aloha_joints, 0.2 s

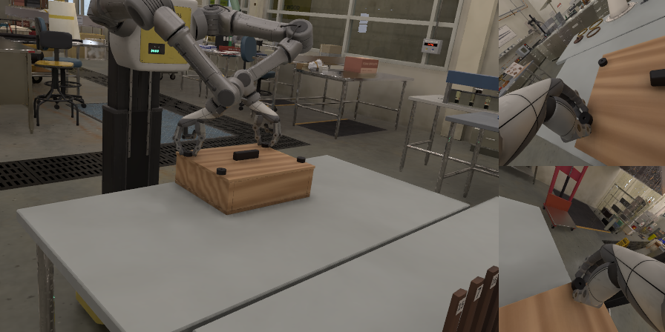R joints 93 29 -125 72 -56 84 6, 544 -162 125, -2 -2 -100, -78 -62 3, 22, tips 15 32 134, 26 71 136, 7 71 136, -11 43 71. L joints 81 45 -112 125 41 -89 149, 560 162 126, 2 2 -100, -78 -62 -2, 22, tips 15 -31 135, 26 -70 136, 7 -68 136, -11 -44 72. Torso joints 796. Base. Camera 1679 -981 529, -69 66 -30, 67 74 10
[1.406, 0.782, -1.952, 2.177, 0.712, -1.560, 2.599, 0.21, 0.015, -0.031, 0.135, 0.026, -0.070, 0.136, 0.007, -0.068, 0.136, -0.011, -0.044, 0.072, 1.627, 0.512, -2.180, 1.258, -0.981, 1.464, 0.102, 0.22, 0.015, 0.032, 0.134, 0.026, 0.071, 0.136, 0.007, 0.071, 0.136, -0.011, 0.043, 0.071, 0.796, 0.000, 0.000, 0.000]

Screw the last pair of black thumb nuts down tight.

[1.425, 0.880, -2.068, 2.215, 0.420, -1.322, 2.341, 0.07, 0.016, -0.037, 0.134, 0.025, -0.067, 0.135, 0.007, -0.068, 0.135, -0.011, -0.044, 0.069, 1.569, 0.577, -2.148, 1.205, -0.811, 1.453, 0.321, 0.07, 0.015, 0.036, 0.134, 0.026, 0.069, 0.135, 0.007, 0.067, 0.135, -0.011, 0.043, 0.068, 0.795, 0.000, 0.000, 0.000]
